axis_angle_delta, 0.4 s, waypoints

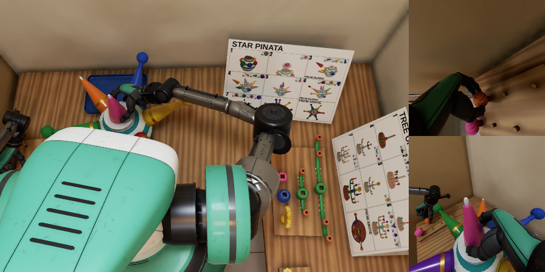R 419 113 219, -38 54 -75, 81 58 0, 48, tips 17 14 125, 23 77 125, 6 77 125, -10 41 57, -21 41 52. L 271 487 56, -42 -21 -88, 43 -90 1, 29, tips 15 -24 124, 24 -69 125, 6 -69 125, -9 -40 59, -21 -40 53. Base. Camera -131 -160 1312, 38 0 -92, -2 -100 0

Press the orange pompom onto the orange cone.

right position: -0.4 0.2 0.0; rotation: -0.02 0.02 1.00 18.2; gripper: 3.4; thumb: -0.1 2.7 -0.6; index: -0.1 -1.3 -0.2; middle: 0.0 -1.2 -0.2; ring: -0.1 0.2 -0.1; little: 0.0 0.1 -0.2
left position: 0.0 0.1 0.0; rotation: 0.60 0.80 -0.04 0.7; gripper: 1.5; thumb: 0.2 -2.3 -0.7; index: -0.2 1.2 -0.3; middle: 0.0 1.1 -0.4; ring: -0.1 -0.2 -0.2; little: 0.0 -0.1 -0.1
base: 0.0 0.0 0.0
